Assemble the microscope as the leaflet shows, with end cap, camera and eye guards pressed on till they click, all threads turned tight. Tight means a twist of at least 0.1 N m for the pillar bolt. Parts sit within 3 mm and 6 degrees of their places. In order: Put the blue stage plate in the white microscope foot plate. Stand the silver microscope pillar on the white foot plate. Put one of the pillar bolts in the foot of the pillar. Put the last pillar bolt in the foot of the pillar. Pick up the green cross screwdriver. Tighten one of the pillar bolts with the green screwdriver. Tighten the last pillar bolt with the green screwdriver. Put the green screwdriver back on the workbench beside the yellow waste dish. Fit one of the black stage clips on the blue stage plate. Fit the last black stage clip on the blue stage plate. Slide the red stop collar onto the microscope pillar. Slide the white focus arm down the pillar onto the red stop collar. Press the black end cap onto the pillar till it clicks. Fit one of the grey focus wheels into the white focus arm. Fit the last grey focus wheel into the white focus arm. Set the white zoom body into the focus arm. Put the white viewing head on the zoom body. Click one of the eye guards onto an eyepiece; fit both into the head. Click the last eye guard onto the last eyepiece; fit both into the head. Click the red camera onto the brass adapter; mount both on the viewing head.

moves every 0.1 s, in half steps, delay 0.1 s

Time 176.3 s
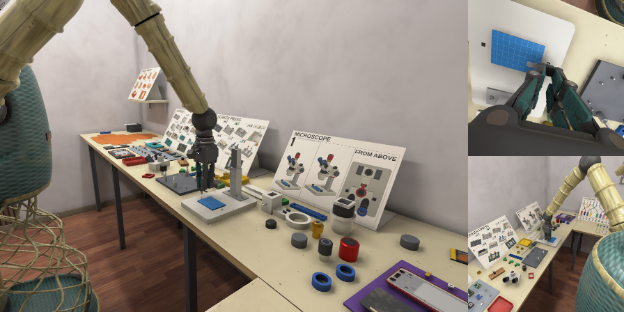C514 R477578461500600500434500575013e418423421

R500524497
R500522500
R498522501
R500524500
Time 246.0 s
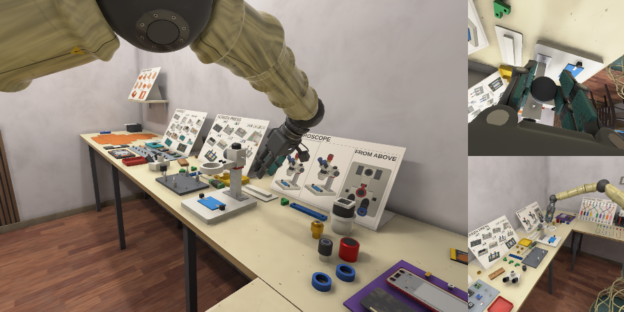C514 R525555441458578546426499433040e483474320

R478496524509502506500
R487500510
R495500504
R498500504
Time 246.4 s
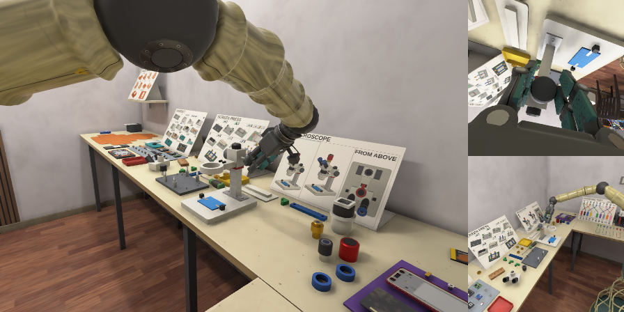C514 R520554447454571553425502433040e484478320

R498500504500498500500
hold
hold
hold
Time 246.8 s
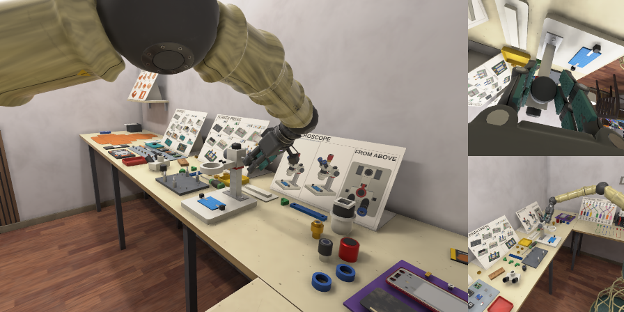C514 R520554448453571553426501433040e484478320

R499498498
R500498497
R500496497
R499498498
hold
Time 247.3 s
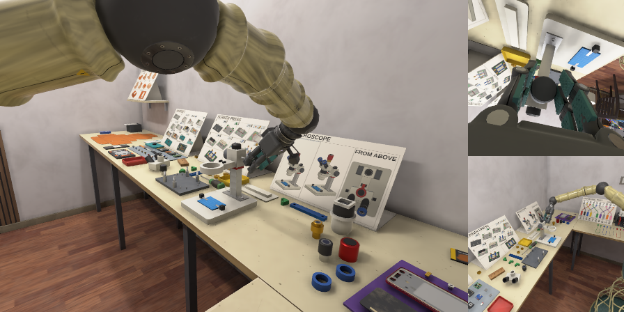C514 R520554447453571553426501433040e484478320

hold
hold
R492498509500502500500
R483498517500504500500
R479498523
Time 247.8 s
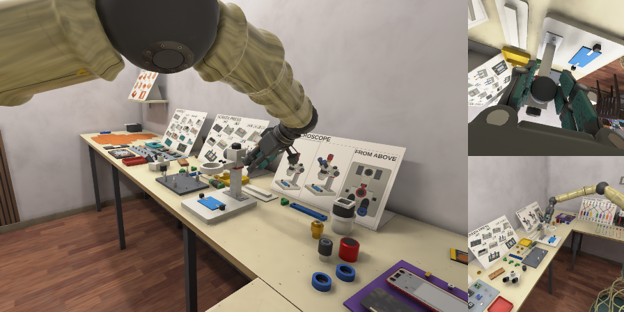C514 R519554448454571553425501434040e484478320

R481498519
R490500510
hold
R498498501
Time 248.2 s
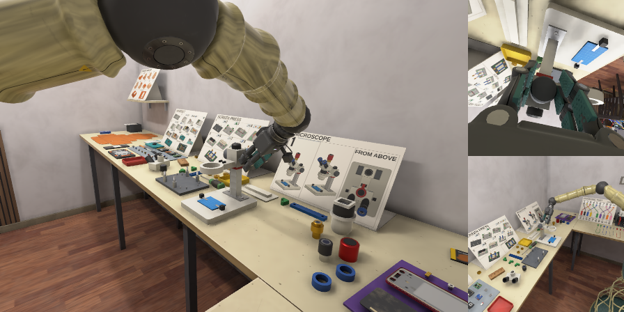C514 R517554451454571554425501434040e484477322

hold
hold
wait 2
R500498503
hold
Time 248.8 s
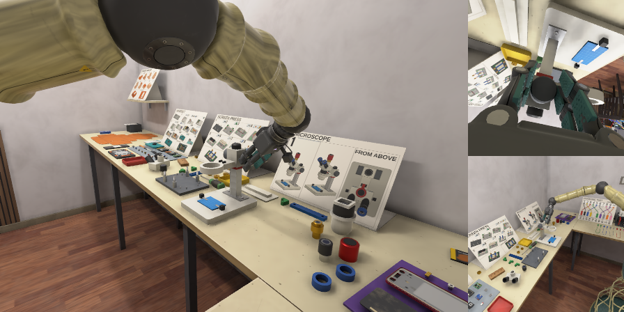C514 R517554451454571554425501434040e484477322

hold
R498498501500502500500
hold
R495498504
R488498511
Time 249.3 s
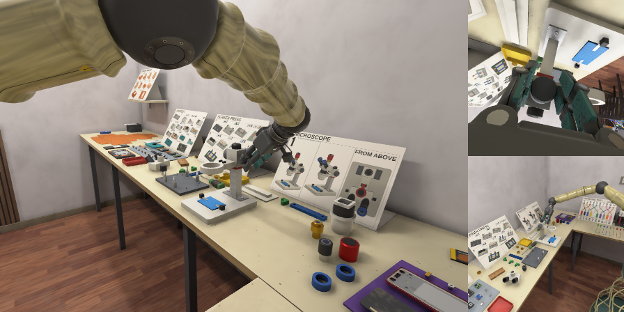C514 R517554451455571554424501434040e484477322

R485498516
R486498515
R490498510
hold
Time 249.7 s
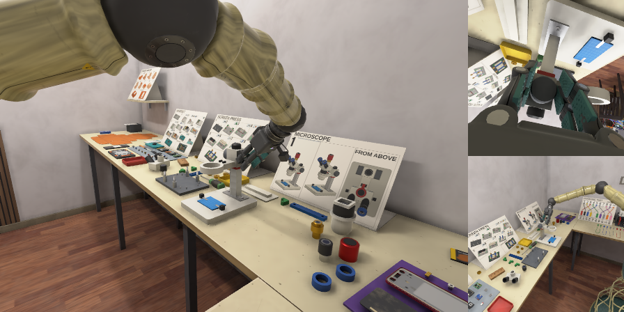C514 R514554454455571554424501434040e483476323

hold
R498498504500500500512
hold
R498500501
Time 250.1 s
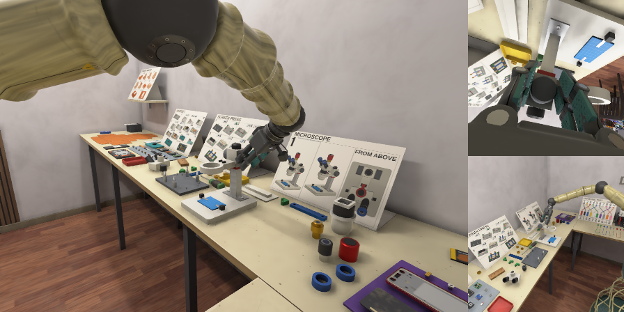C514 R514554454455571554425501434043e483476324

hold
R500500497
hold
hold
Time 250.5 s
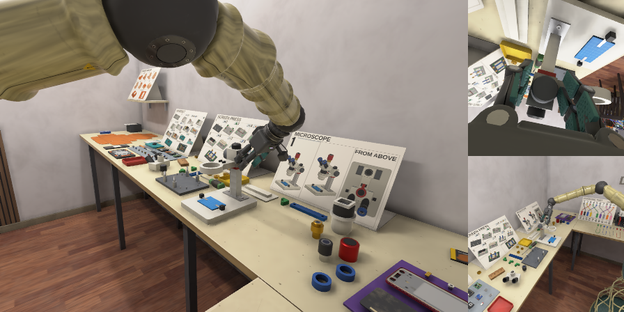C514 R514554455455571554425501434052e483476324

hold
R509484488
R519472479499500498500
R536474471494500495500
